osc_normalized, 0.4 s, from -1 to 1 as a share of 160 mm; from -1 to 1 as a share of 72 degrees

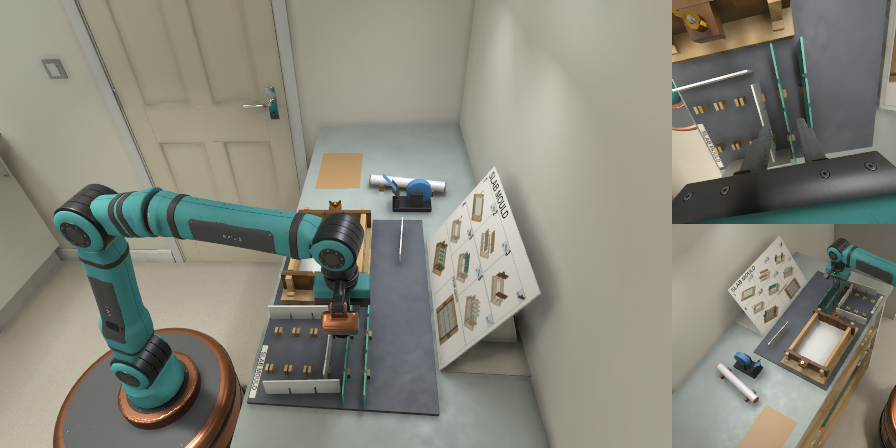R 671 -297 116, 0 1 -100, 97 -25 0, 36. Camera 593 -861 845, 10 77 -63, 98 -19 -7

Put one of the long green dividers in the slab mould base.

[-0.008, -0.043, -0.113, 0.000, 0.001, -0.015, 0.35]
